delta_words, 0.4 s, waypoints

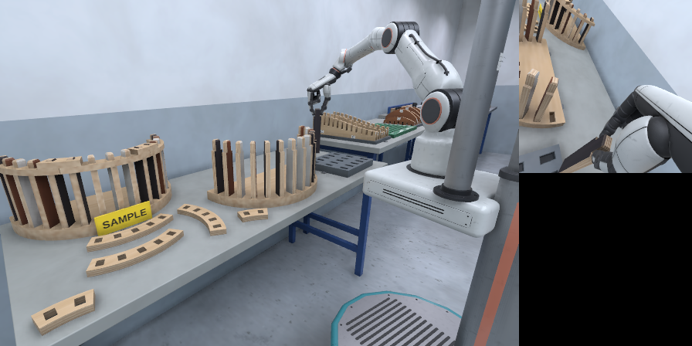R 301 143 1440, -1 100 2, -100 -1 3, 7, tips 21 47 176, 23 86 178, 9 64 90, -14 61 80, -31 60 72. Base. Camera 402, -1 31 95, 100 2 0

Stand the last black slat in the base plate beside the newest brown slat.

R left 86 down 2 near 60 ccw 25 close 7t502522493i503478492m500500500r500500500l501500500 B500500500
